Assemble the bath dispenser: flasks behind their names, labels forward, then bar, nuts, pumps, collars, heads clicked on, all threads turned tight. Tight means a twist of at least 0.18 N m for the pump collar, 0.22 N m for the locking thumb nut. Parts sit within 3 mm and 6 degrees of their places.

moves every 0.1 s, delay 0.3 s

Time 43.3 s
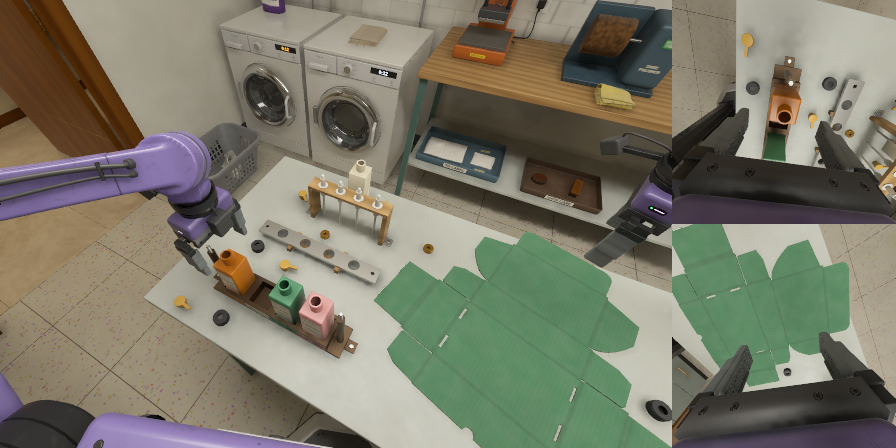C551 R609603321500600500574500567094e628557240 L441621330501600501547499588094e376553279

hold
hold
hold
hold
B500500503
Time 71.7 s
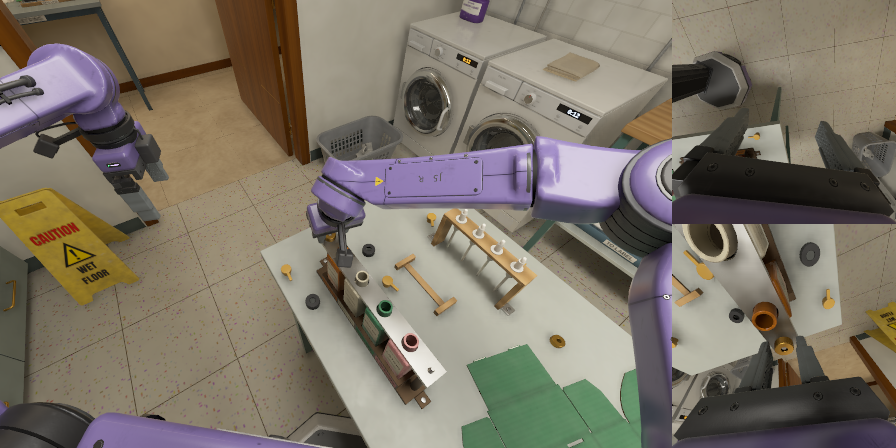C551 R493628344490595529405500468035e572549295 L411603348500600500479500598094e373551273

R499500498488500497465
hold
hold
hold
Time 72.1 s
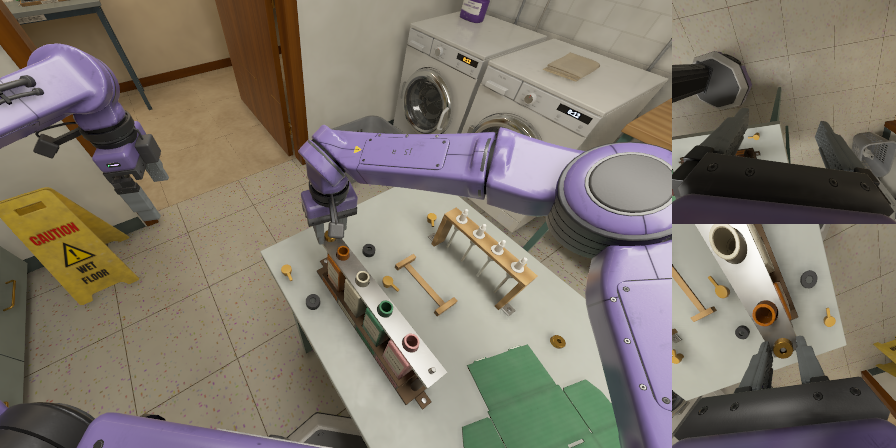C551 R493629344500600501405500468035e562552297 L411603348500600500479500598094e374551272

hold
hold
hold
R500500499500524500500
R500500499500549500500
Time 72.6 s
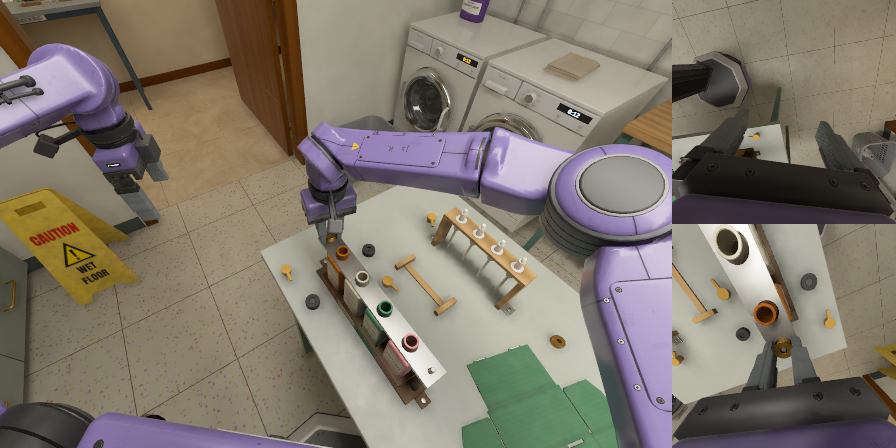C551 R493629344500600500405500468024e560553297 L411603348500600500479500598094e373551272

R500500499500569500500
R500500498500576500500
R499500498500577500500
R499500498500578500500
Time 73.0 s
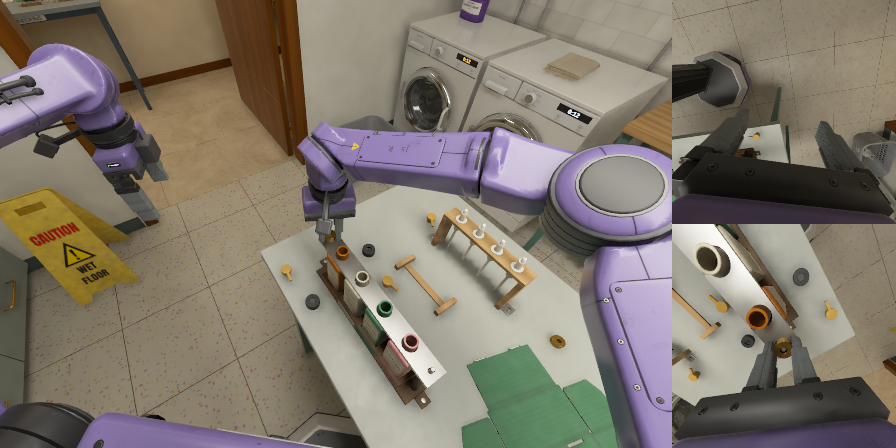C551 R493629344500600500400500498024e560553298 L411603348500600500479500598094e373551273

R499500499500578500500
R498500499500578500500
R498500499500578500500
R498500500500578500500
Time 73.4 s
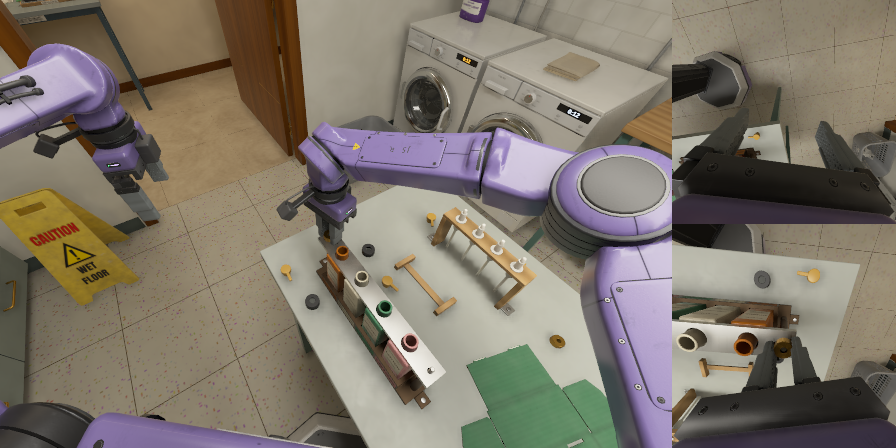C551 R493629344500600500434500575024e560553298 L411603348500600500479500598094e373551273

R498500500500578500500e498497499
R498500501500578500500
R498500501500578500500
R498500501500579500500
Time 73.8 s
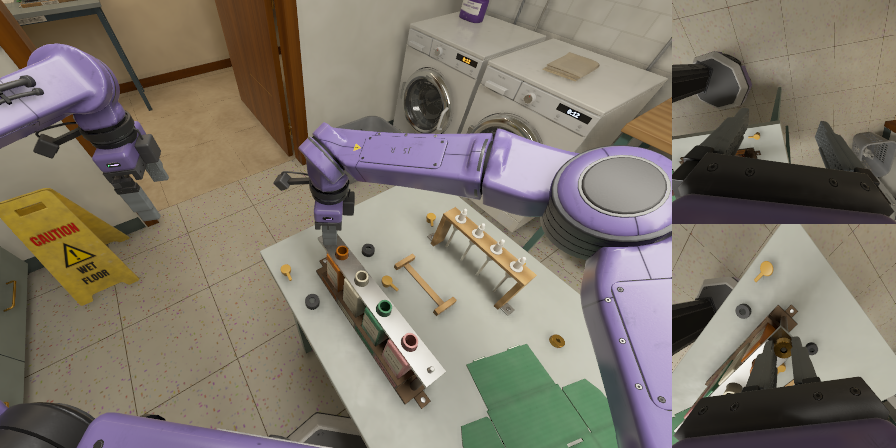C551 R493629344500600500516500599024e560554298 L411603348500600500479500598094e373551273

R498500502500579500500
R498500502501578500500
R499500502501578500500
R499500502501578500500
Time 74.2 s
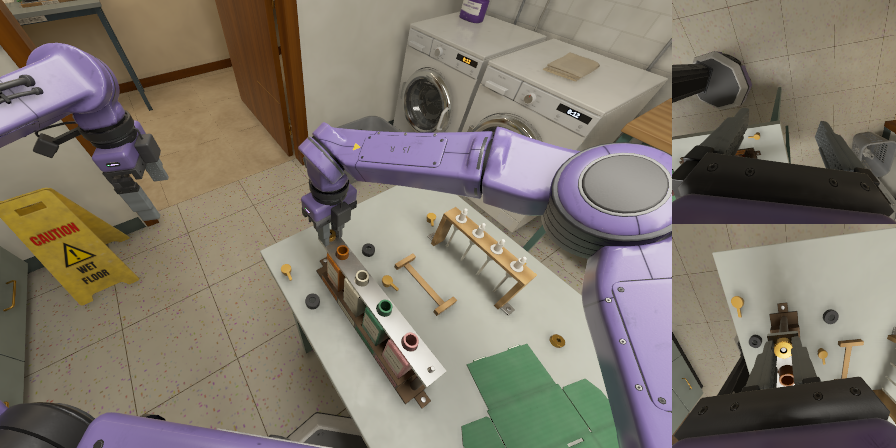C551 R493628343500600499580500560024e560553298 L411602348500600500479500598094e373551273

R499500503501578500500
R500500502500578499500
R500500502500578499500
R501500502500579499500e497496499
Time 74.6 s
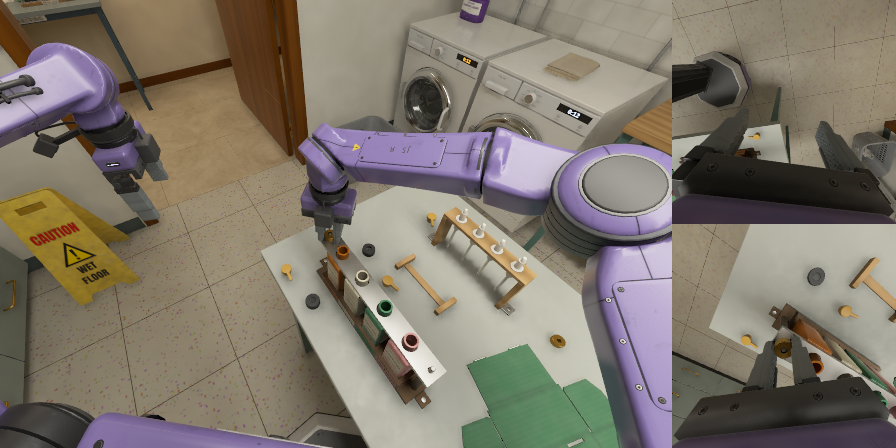C551 R493629343500600499594500465024e560553298 L411603348500600500479500598094e373551273

R501500502500579499500
R501500501500579499500
R501500501500578499500
R501500501500574500500
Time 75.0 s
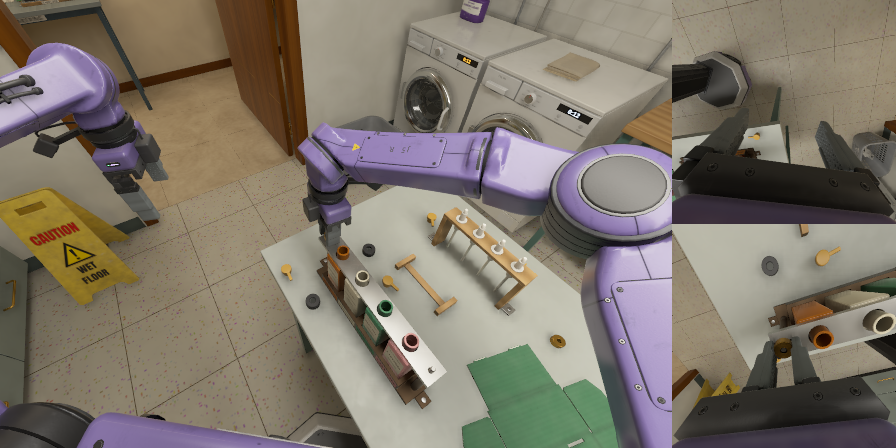C551 R493629343500600500533500406024e560553298 L411603348500600500479500598094e373551273

R501500500500553500500
hold
hold
hold
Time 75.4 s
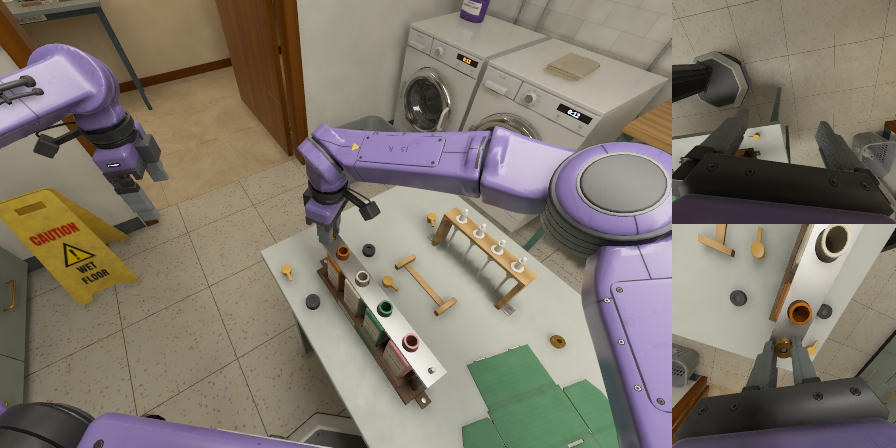C551 R493629344500600500449500414024e560552297 L411603348500600500479500598094e373551273

hold
hold
R501500499500500500510
hold
hold
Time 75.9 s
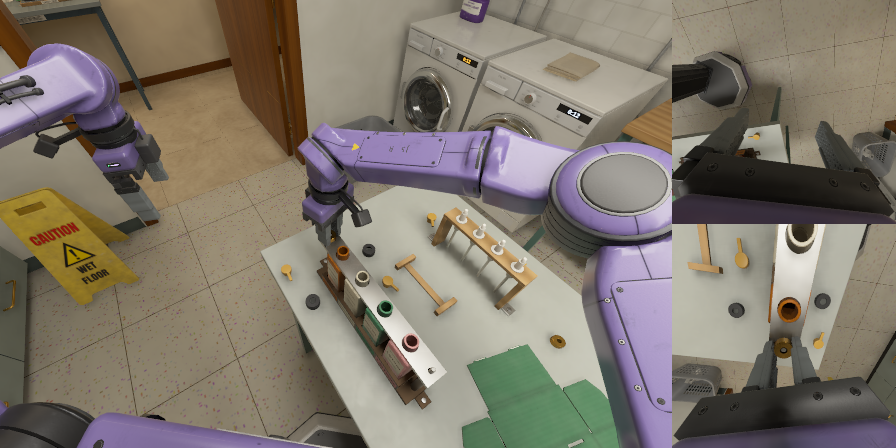C551 R493629344500600500436500423024e560552297 L411603348500600500479500598094e374551273

hold
R500500500500487500500
R500500500500464500500
R500500500500442500500
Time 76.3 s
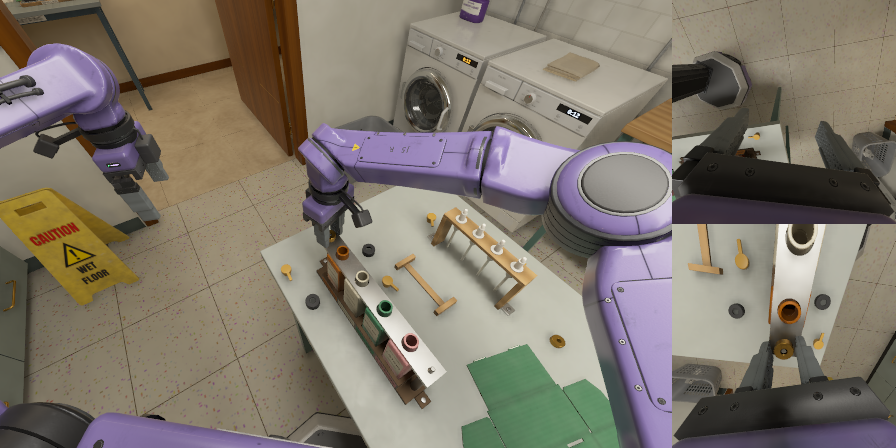C551 R493629344500600500436500423034e560552298 L411603348500600500479500598094e373551273

R500499500500429500500
R500499500500424500500
R500500500500423500500
R500500500500423500500
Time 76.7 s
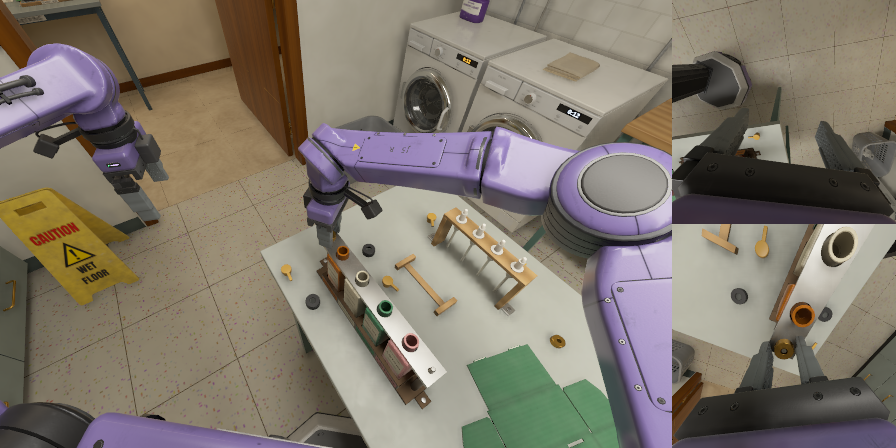C551 R493629344500600500472500404034e560553298 L411603348500600500479500598094e373551273

R500500500500423500500
R500500500501423500500
R500500500501423500500
R501500500500423500500
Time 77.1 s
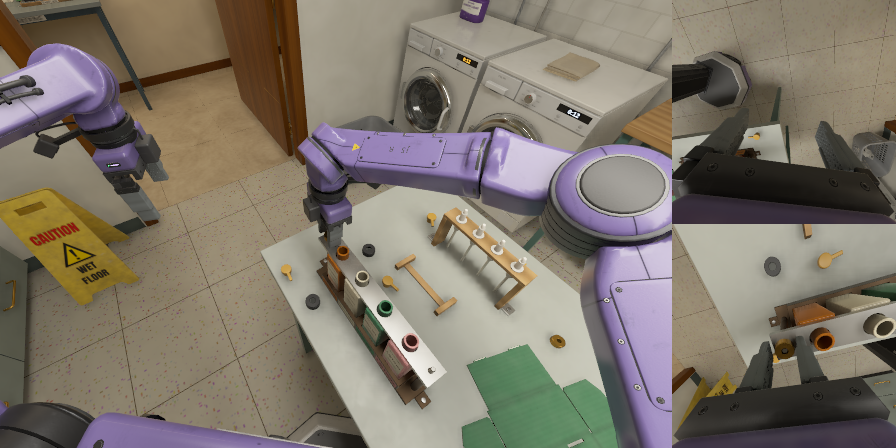C551 R493629344500600500556500417034e560553298 L411603348500600500479500598094e373551273

R501500500500423500500
R500500500500423500500e499498499
R500500499500423500500
R500500499500422500500
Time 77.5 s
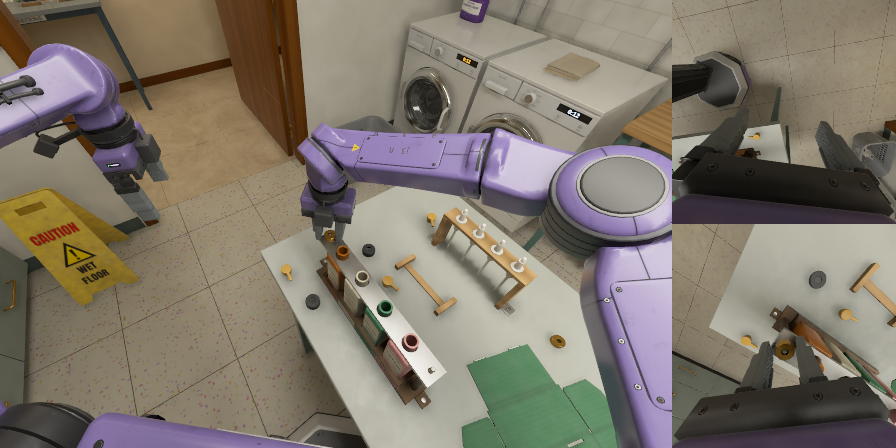C551 R493629344500600500599500489034e560553298 L411603348500600500479500598094e373551273

R500500500500422500500
R500499500500423500500
R500499500500423500500
R500500500500423500500
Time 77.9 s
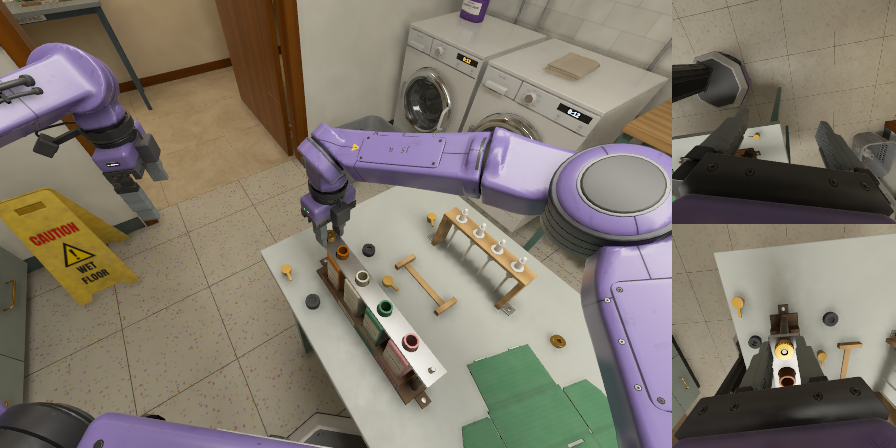C551 R493629344500600500572500570034e560553298 L411603348500600500479500598094e373551273

R500500500500423500500
R500500500500423500500
R501500500500423500500
R501500499500436500500
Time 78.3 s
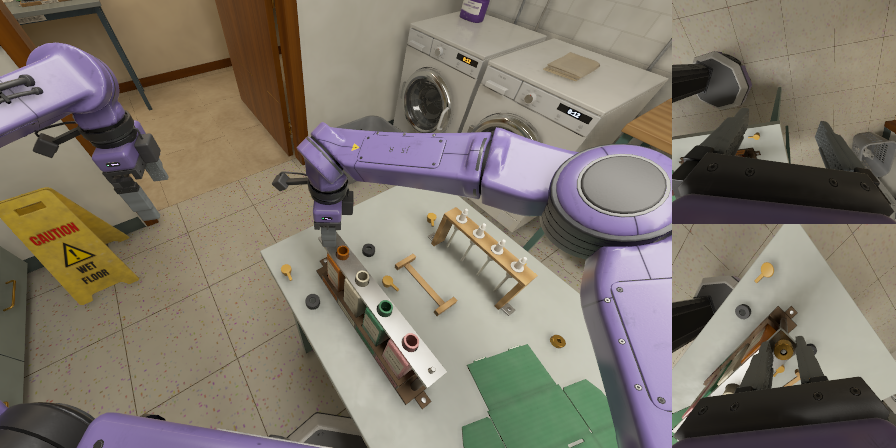C551 R493628344500600500492500600034e560553298 L411603348500600500479500598094e373551273

R500500500500459500500
R500499500500481500466
hold
hold
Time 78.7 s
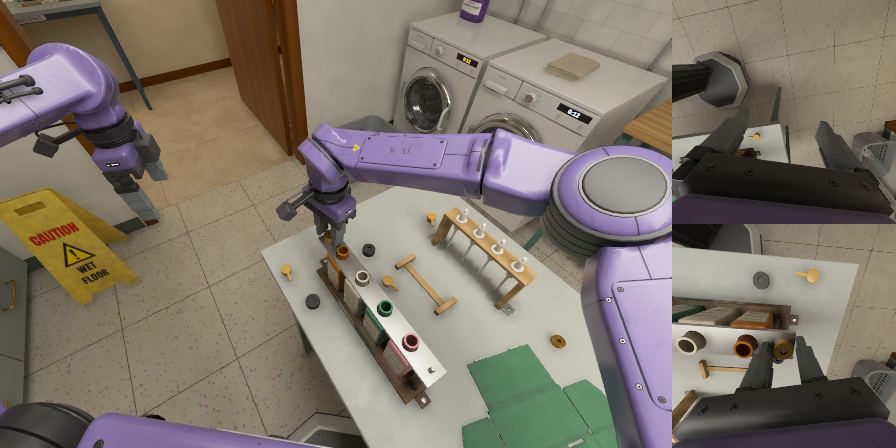C551 R493629344500600500422500563034e561553298 L411603348500600500479500598094e373551273

hold
R499500500500514500500
R499500500500538500500
R499500500500560500500e498497499
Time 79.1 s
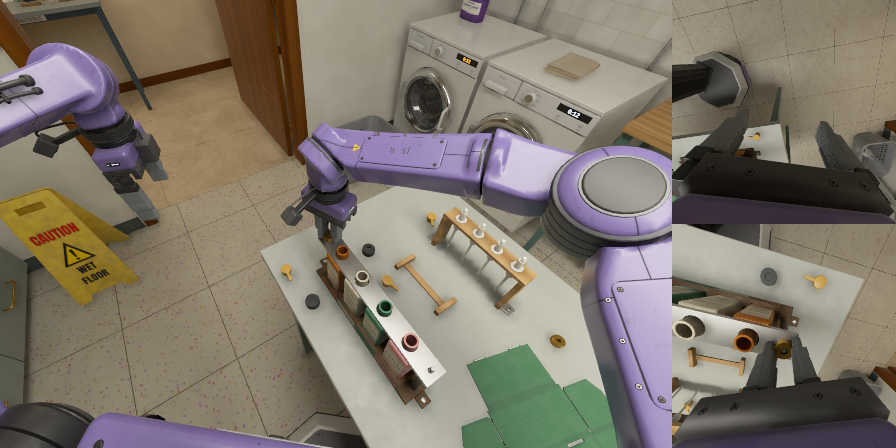C551 R493629344500600500416500555024e561554298 L411603348500600500479500598094e373551273

R499500500500573500500
R499500500500577500500
R499500500500578500500
R499500500500579500500
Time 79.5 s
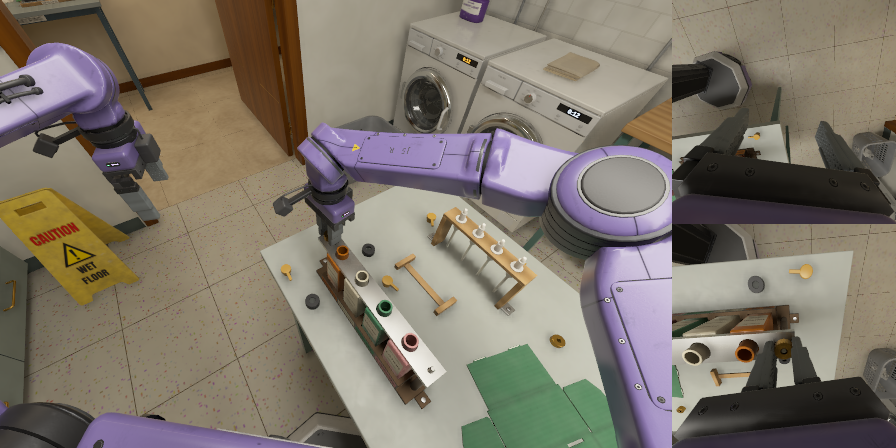C551 R493629344500600500446500584024e560554298 L411602348500600500479500598094e373551273

R499500500500579500500
R499500501500579500500
R499500501500579500500
R499500501500579500500
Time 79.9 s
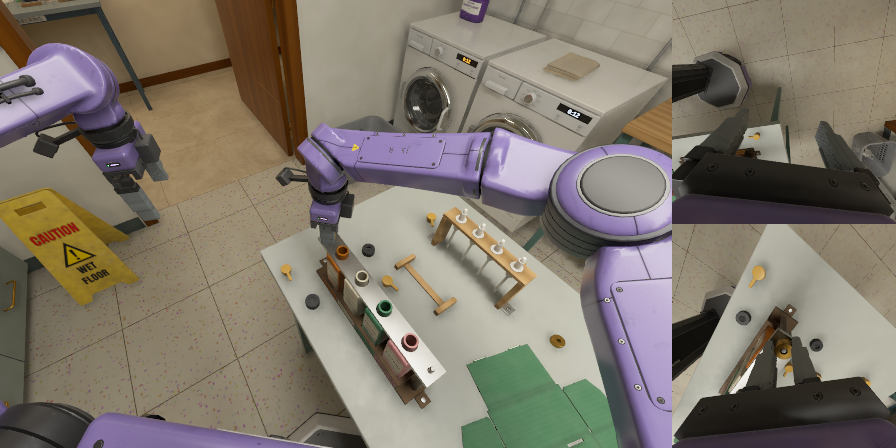C551 R493629344500600500531500595024e560553298 L411603348500600500479500598094e373551273

R499500501500579500500e499497499
R499500501500579500500
R499500501500579500500
R499500501500579500500
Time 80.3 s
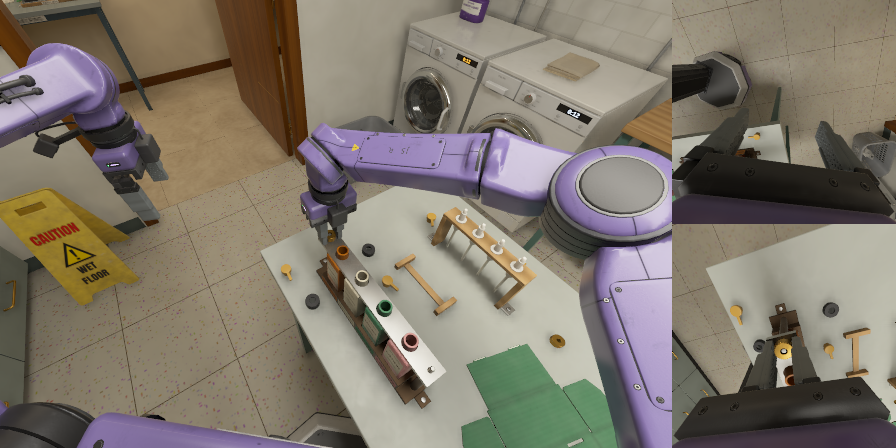C551 R493629344500600500593500536024e560553298 L411603348500600500479500598094e373551273

R500500501500579500500
R500500501500578500500
R500500501500578500500
R500500501500579500500
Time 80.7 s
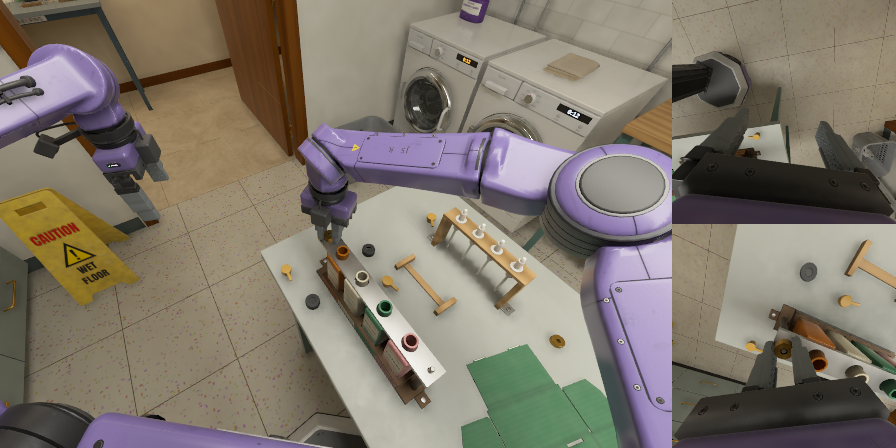C551 R493629344500600500586500450024e560553298 L411603348500600500479500598094e373551273

R500500501500579500500
R500500501500579500500e497497499
R500500500500578500500
R500500500500565500500
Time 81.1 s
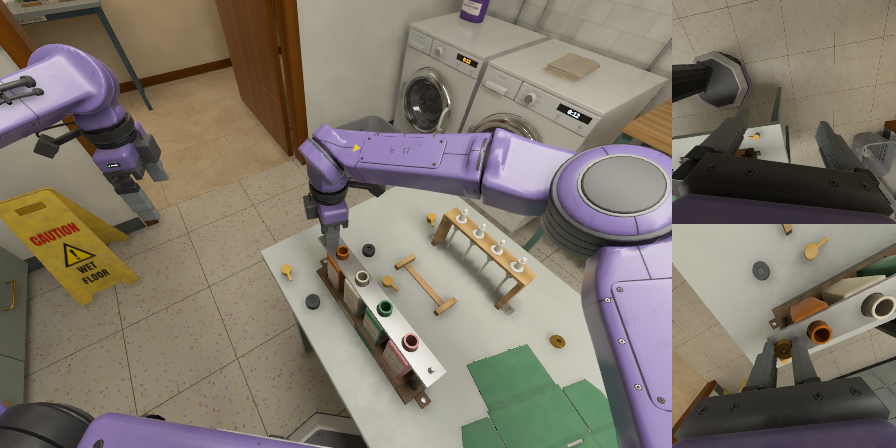C551 R493629344500600500515500401024e560553298 L411603348500600500479500598094e373551273

R500500500500542500500
hold
hold
hold
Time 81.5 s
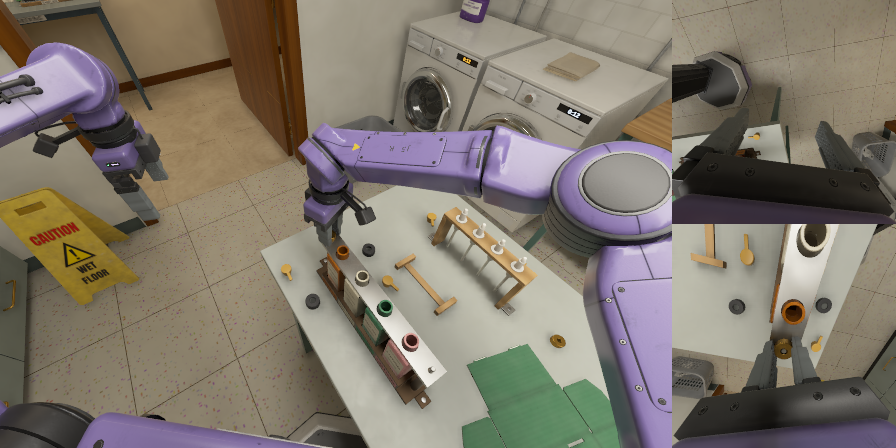C551 R493629344500600500438500422024e560552297 L411602348500600500479500598094e373551273

hold
R500500500500500500510
hold
hold
hold
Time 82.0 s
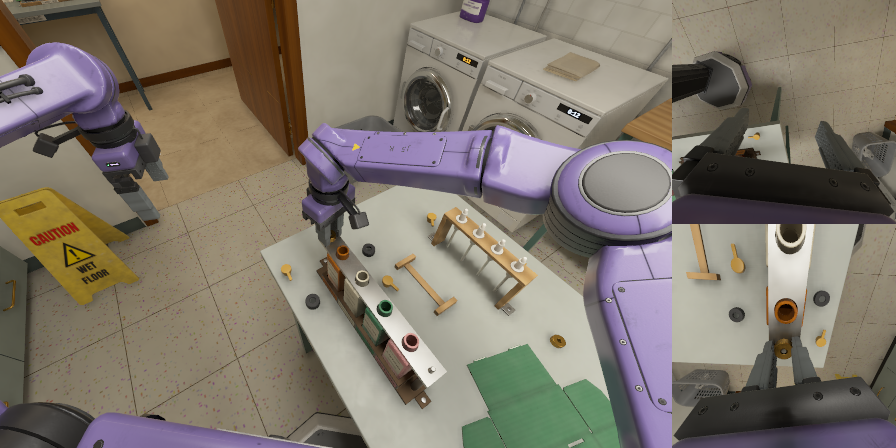C551 R493629344500600500430500428024e560552297 L411602348500600500479500598094e373551273

R500500500500496500500
R500500500500476500500
R500500500500453500500
R500500500500435500500
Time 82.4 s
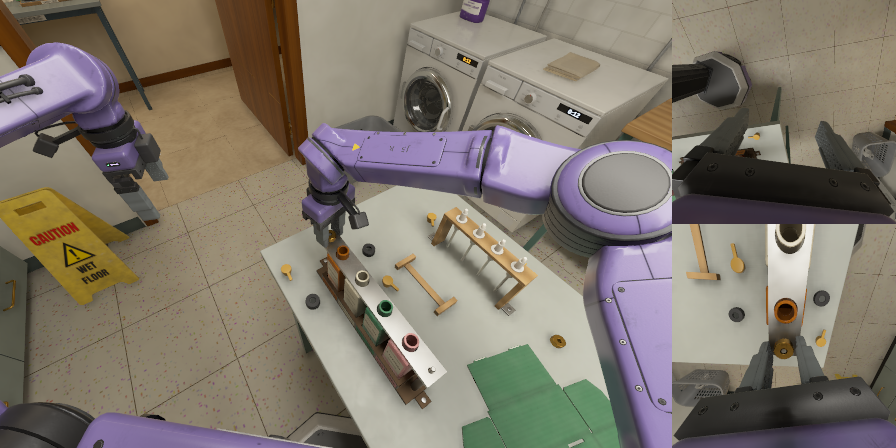C551 R493629344500600500430500428034e560552297 L411603348500600500479500598094e373551273

R500500500500428500500
R500500500500426500500
R500500500500425500500
R500500500500425500500
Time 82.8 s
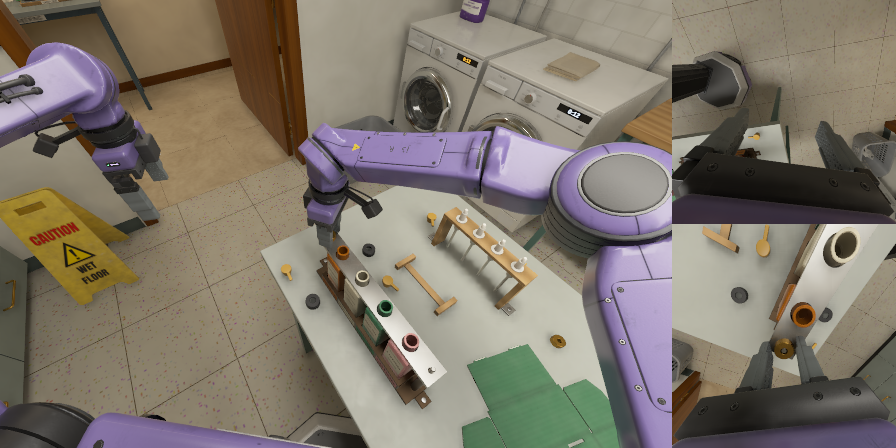C551 R493629344500600500464500407034e560552297 L411603348500600500479500598094e373551273

R500500500500425500500
R500500499501425500500
R501500499501425500500
R501499500500425500500
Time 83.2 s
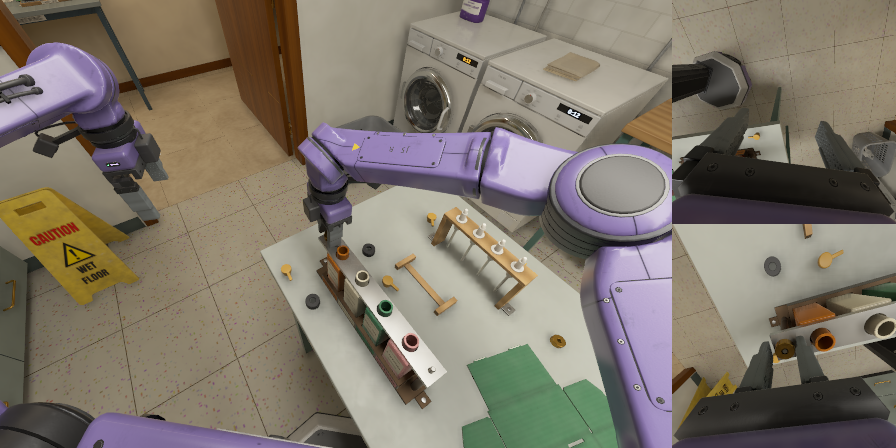C551 R493629344500600500555500417034e560553298 L411603348500600500479500598094e373551273

R501499500500425500500
R500500500500425500500
R500500500500425500500e499497499
R500500500500426500500
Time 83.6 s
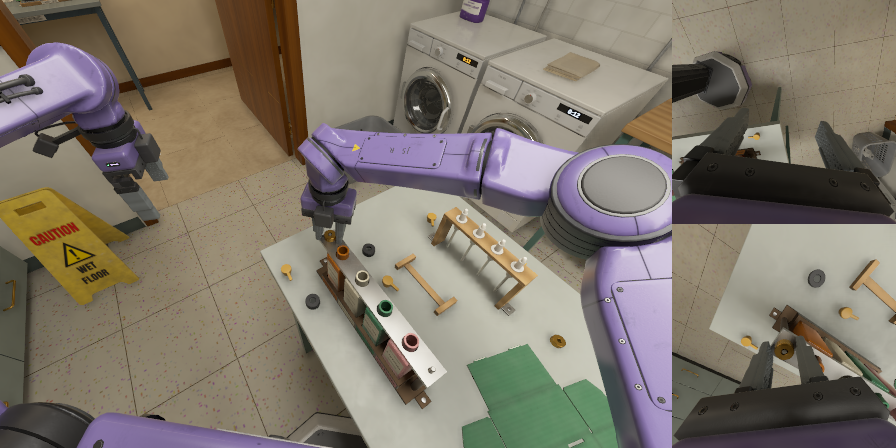C551 R493629344500600500599500487034e561553298 L411602348500600500479500598094e373551273

R500499500500426500500
R500500500500425500500
R500500500500425500500
R500500500500425500500
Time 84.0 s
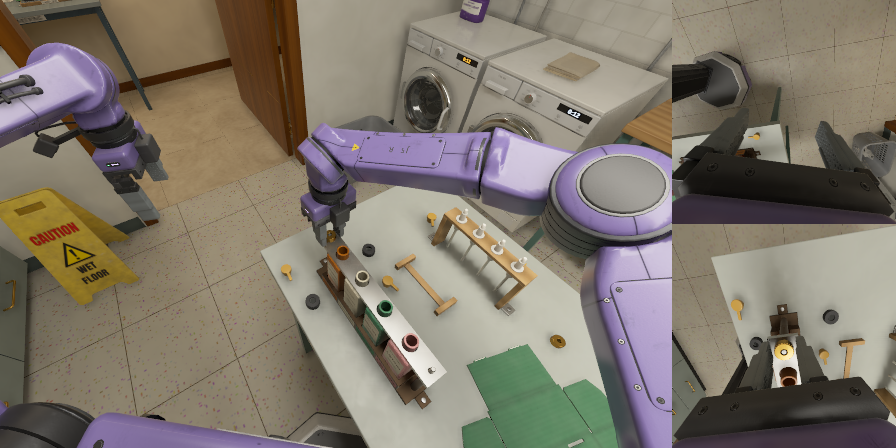C551 R493629344500600500582500557034e560553298 L411603348500600500479500598094e373551273

R500500500500425500500
R500500499500425500500
R500500499500429500500
R500500500500449500500
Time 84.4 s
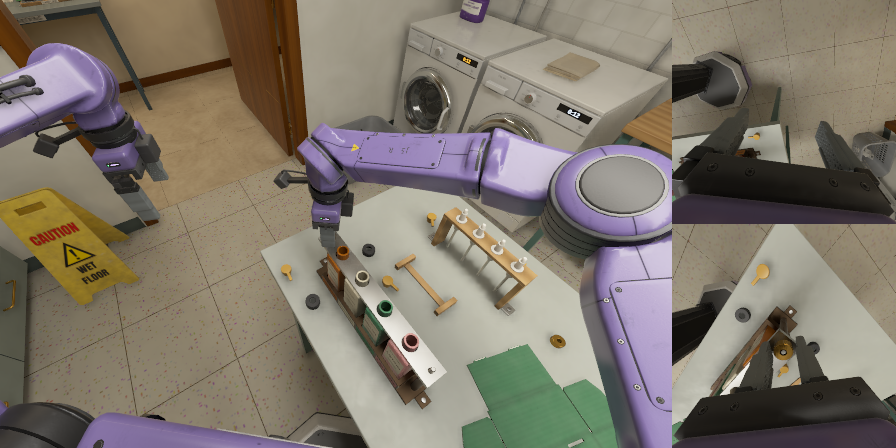C551 R493629344500600500511500599034e560553298 L411603348500600500479500598094e373551273

R500500500500472500466
hold
hold
hold
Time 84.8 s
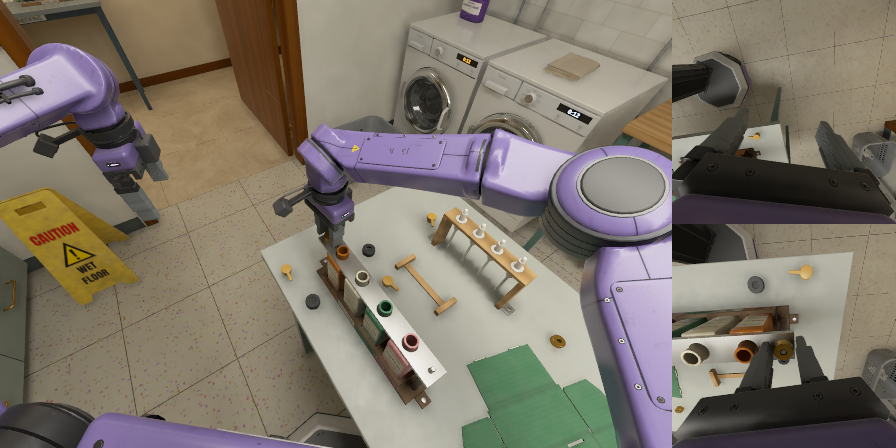C551 R493629344500600500437500578034e561554298 L411603348500600500479500598094e373551273

R500500501500504500500
R500500501500523500500
R500500501500546500500
R500500501500564500500
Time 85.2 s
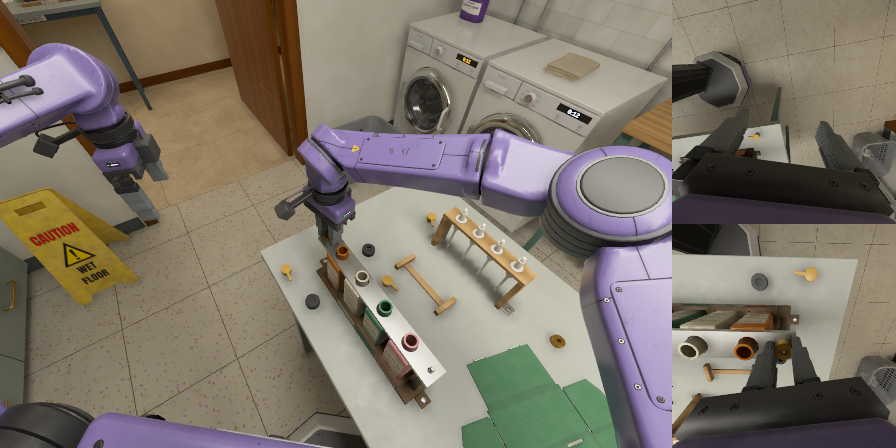C551 R493629344500600500430500572024e560554298 L411603348500600500479500598094e373551273

R500500501500572500500e499498499
R500500501500574500500
R500500500500575500500
R500500500500575500500
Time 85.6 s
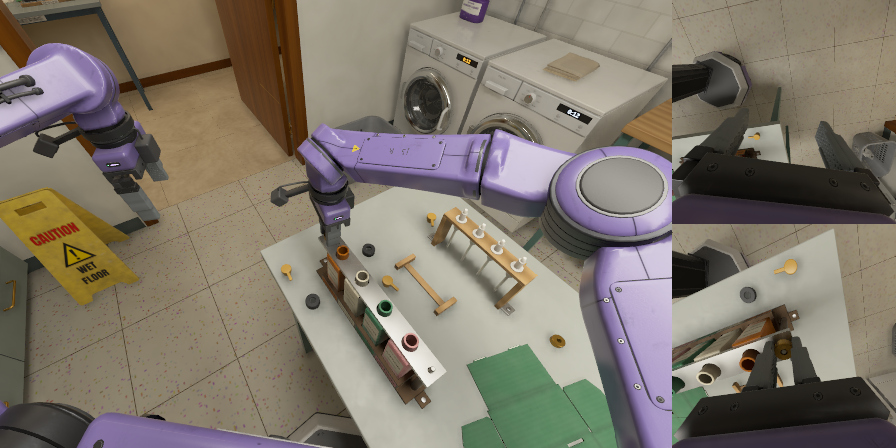C551 R493629344500600500472500596024e560554298 L411603348500600500479500598094e373551273

R500500500500575500500
R500500500500574500500
R500500500500574500500
R500500500500574500500e498498500
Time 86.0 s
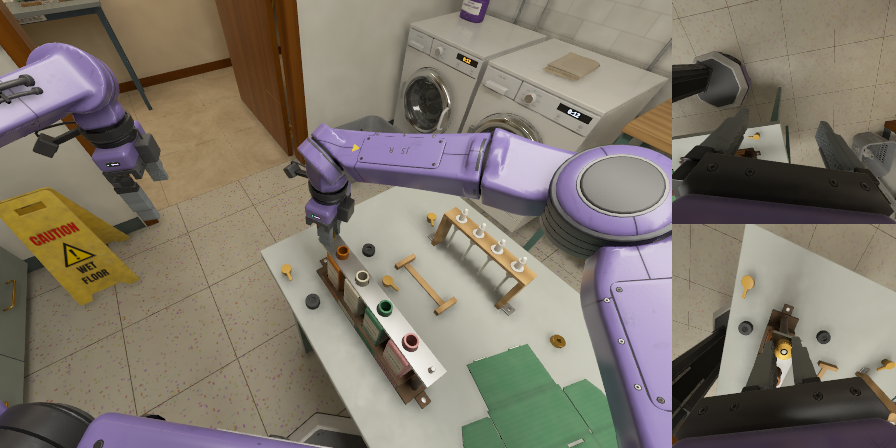C551 R493629344500600500545500589024e560553298 L411602348500600500479500598094e373551273

R500500500500574500500
R499500500500574500500
R499500500500574500500
R499500500500574500500
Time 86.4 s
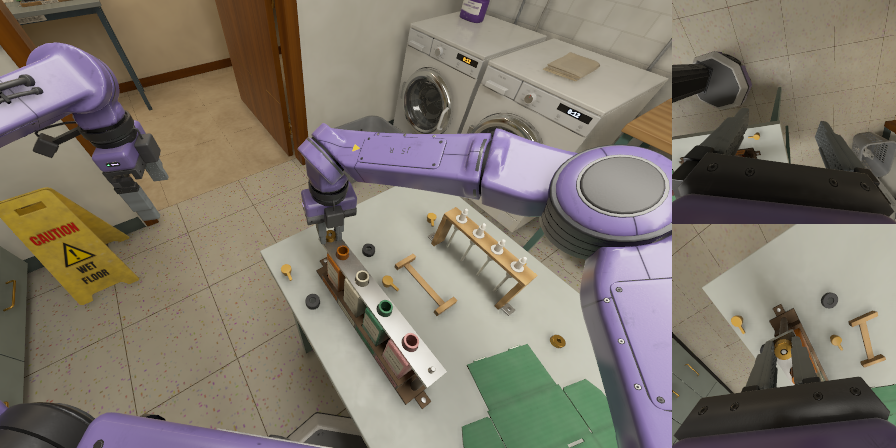C551 R493629344500600500599500516024e560553298 L411603348500600500479500598094e373551273

R499500500500574500500
R499500500500574500500
R499500500500574500500
R499500500500574500500e498497499
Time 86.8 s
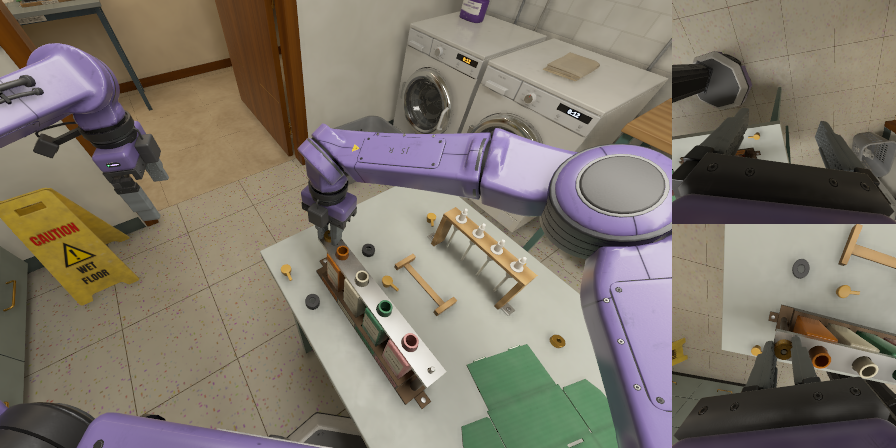C551 R493629344500600500584500446024e560553298 L411603348500600500479500598094e373551273

R499500500500573500500
R499500500500573500500
R499500500500570500500
R499500501500551500500
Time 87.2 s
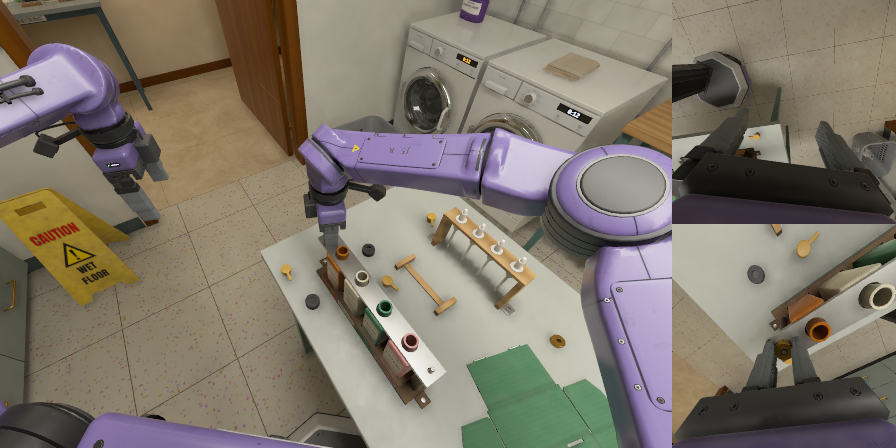C551 R493629344500600500505500400024e560553298 L411603348500600500479500598094e373551273

hold
R499500501500510500500
hold
hold
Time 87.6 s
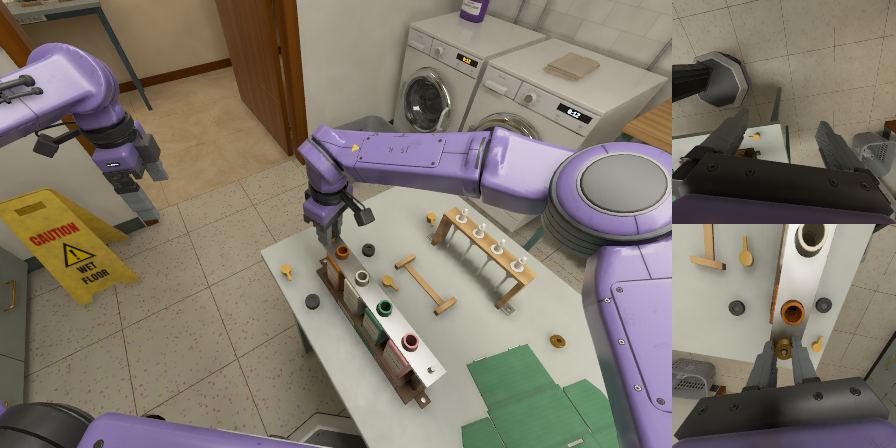C551 R493629344500600500438500421024e560552298 L411602348500600500479500598094e373551273

hold
R499500501500500500510
hold
R500500500
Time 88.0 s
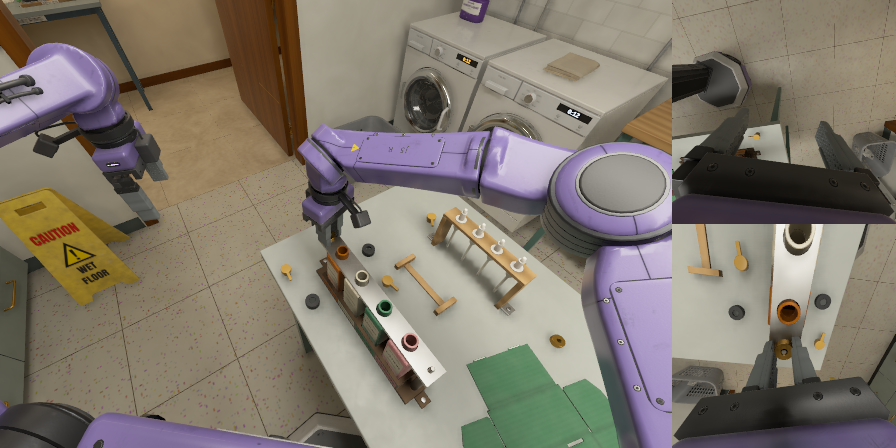C551 R493629344500600500435500424024e559552298 L411602348500600500479500598094e373551273

hold
R501499499500486500500
R501499500500463500500
R500500500500441500500
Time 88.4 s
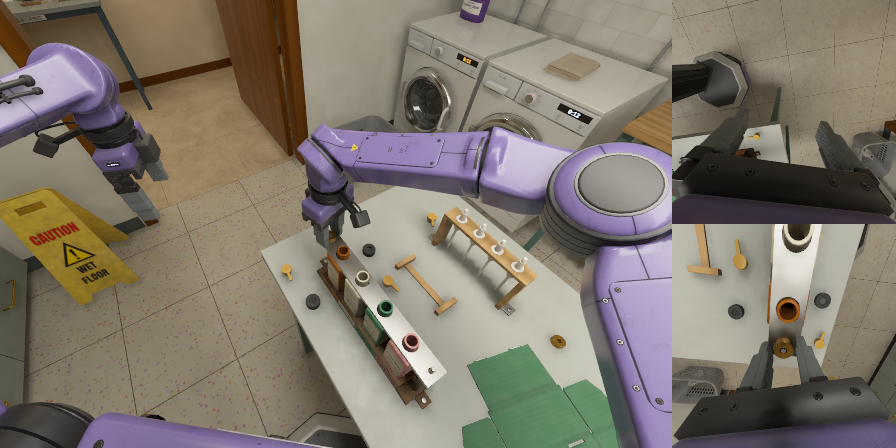C551 R493629344500600500434500425034e560552297 L411603348500600500479500598094e374551272

R500500500500428500500
R500500500500424500500
R500500500500423500500
R500500500500422500500
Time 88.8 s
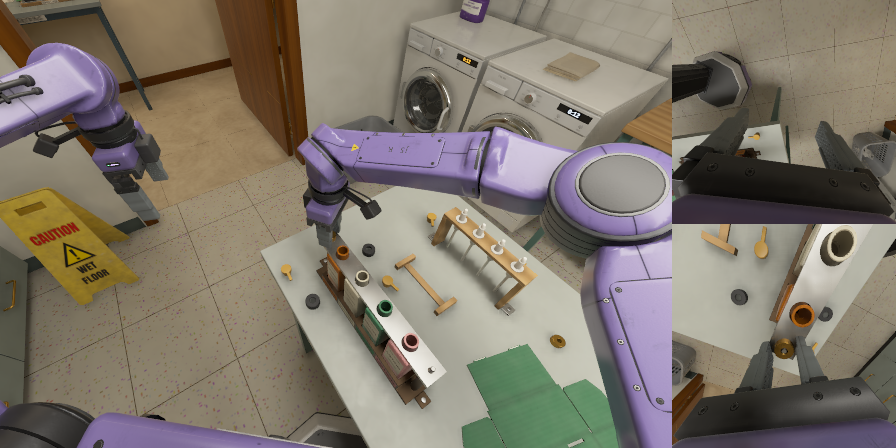C551 R493629344500600500471500404034e560552298 L411603348500600500479500598094e373551273

R500500500500422500500
R500500500500422500500
R500500500500423500500
R501500500500423500500
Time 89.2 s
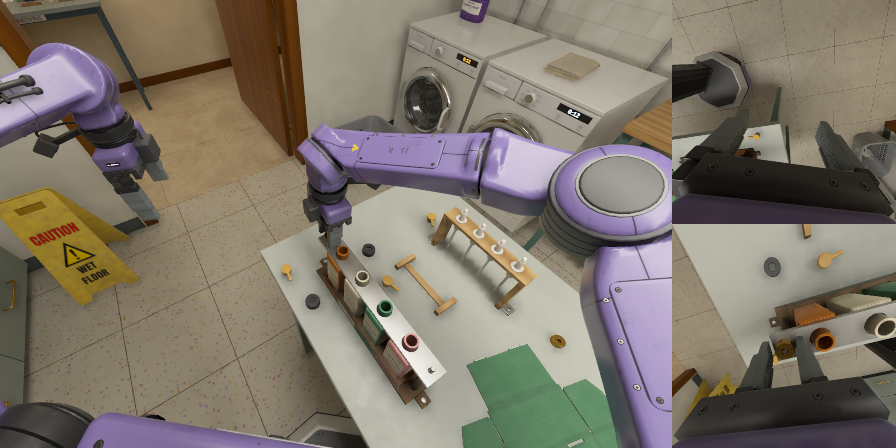C551 R493629344500600500555500416034e560553298 L411603348500600500479500598094e373551273

R501500499500423500500
R501500499500422500500e500497499
R500500499500422500500
R500500500500422500500
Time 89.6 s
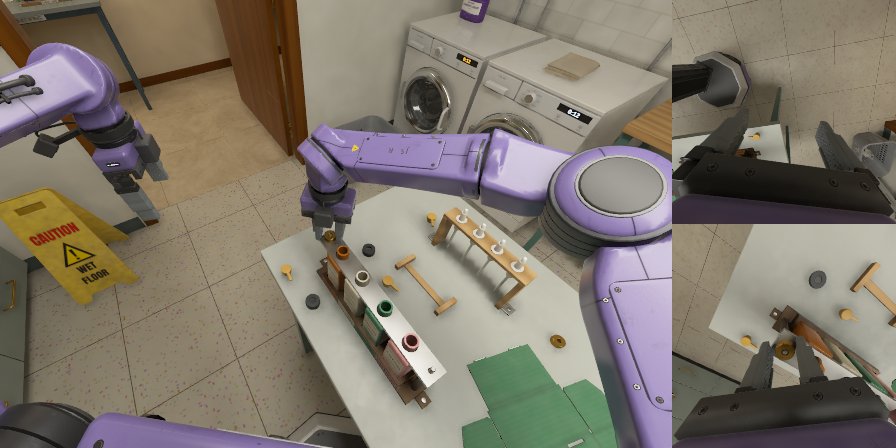C551 R493629344500600500599500489034e560554298 L411603348500600500479500598094e373551273

R500500500500423500500
R500499500500423500500
R500499500500423500500
R500500500500422500500
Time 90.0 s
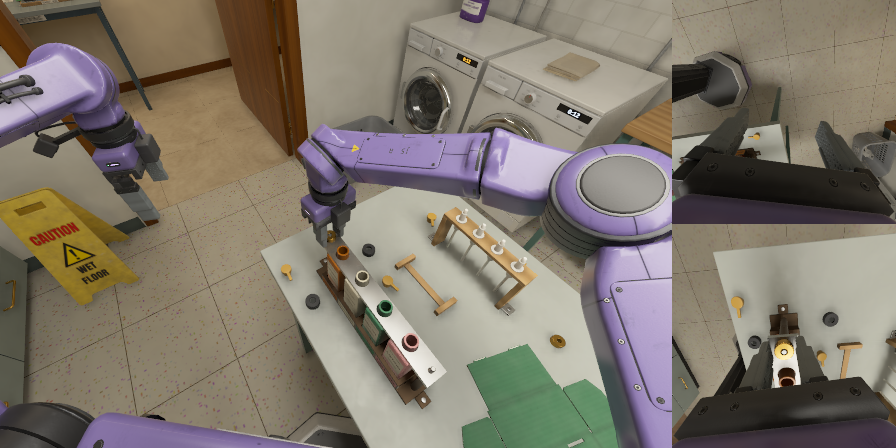C551 R493629344500600500579500562034e560553298 L411603348500600500479500598094e373551273

R500500500500422500500
R500500500500422500500
R500500500500423500500
R500500500499436500500
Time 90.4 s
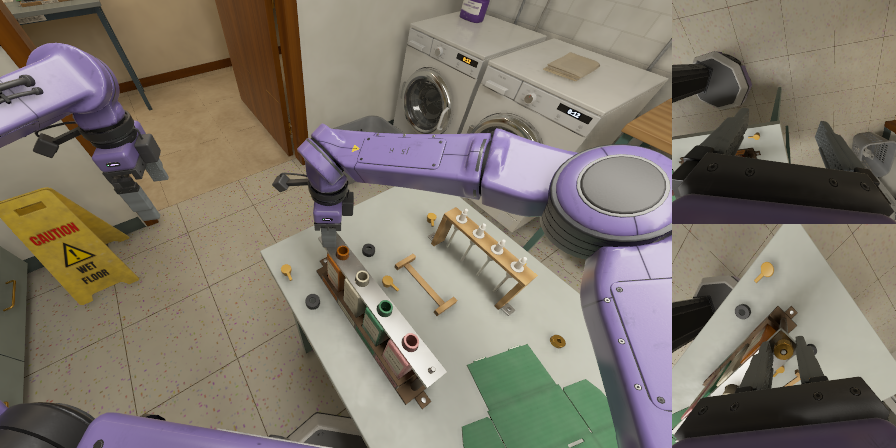C551 R493629344500600500492500600034e560553298 L411603348500600500479500598094e373551273

R500500500499459500500
R500499500500481500466
hold
hold
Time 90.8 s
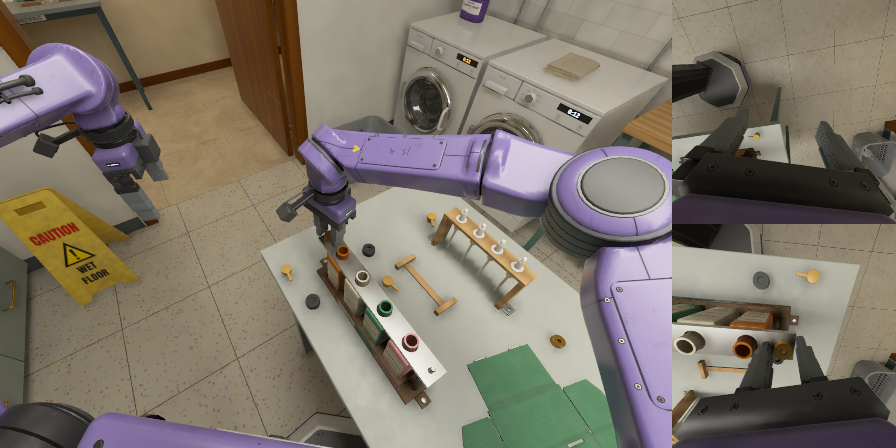C551 R493629344500600500422500562034e561554298 L411603348500600500479500598094e373551273

hold
R499500500500513500500
R499500500500536500500
R499500500500558500500e498497499
R499500500500571500500
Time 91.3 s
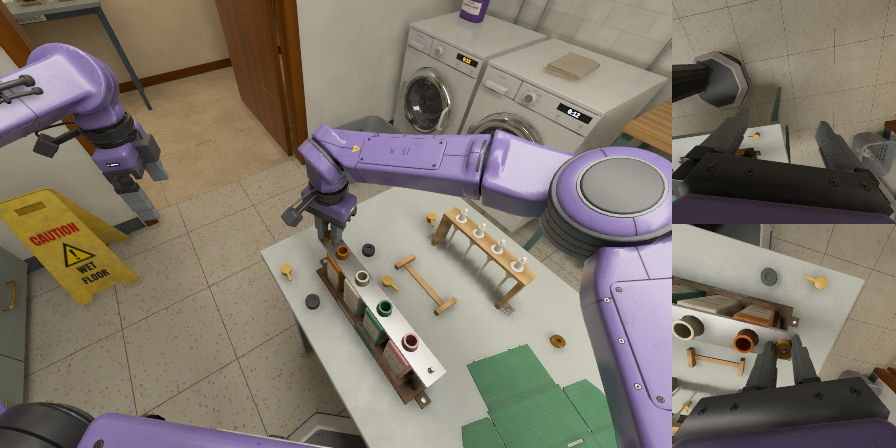C551 R493629344500600500416500554024e561554298 L411603348500600500479500598094e373551273

R499500500500576500500
R499500500500577500500
R499500500500577500500
R499500500500576500500
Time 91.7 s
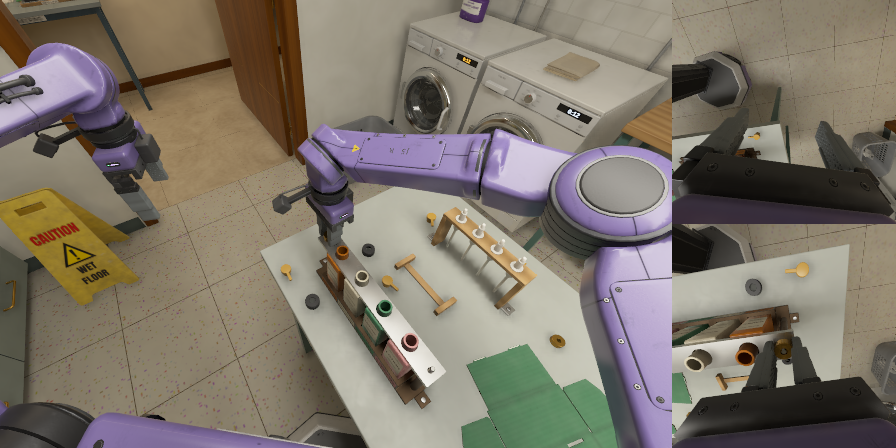C551 R493629344500600500444500583024e560553298 L411602348500600500479500598094e373551273

R499500501500576500500
R499500501500576500500
R499500501500577500500
R499500501500577500500
